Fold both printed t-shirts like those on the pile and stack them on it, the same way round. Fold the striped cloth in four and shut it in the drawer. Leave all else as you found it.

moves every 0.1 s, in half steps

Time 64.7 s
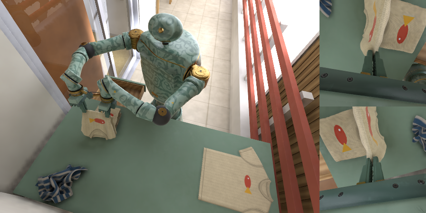C555 R410708383506598479481480404004e403667465 L442708376485597483519520596004e514666353

R507526536493500500500 L507526536493502500500
R510526537494500502500 L508526538494502502500
R510526537494500502500 L510526537494500502500e489516512
R507526536494500502500 L509526535493500500500
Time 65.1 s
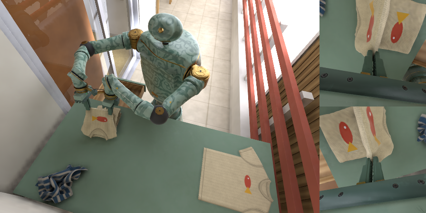C555 R411713389505597474481476405004e400672476 L443713383485597479520524595004e512669355

R506528534493500500500 L507528536491500501500
R506528534491500501500 L507528536492500503500
R508528533491500501500 L508528533492500503500
R508530533491500501500 L508530533491500501500
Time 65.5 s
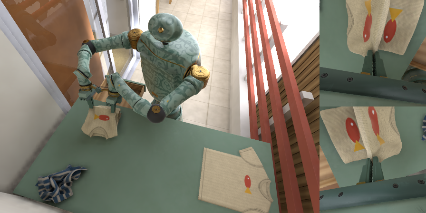C555 R413720398504595468481469407004e399677486 L445720391483595472519530593004e509671358

R507530532494500502500 L508530533491500501500
R507530532494500502500 L508530533492500503500
R507530532491500501500 L507530532494500502500
R508532533491500501500 L507530532491502501500
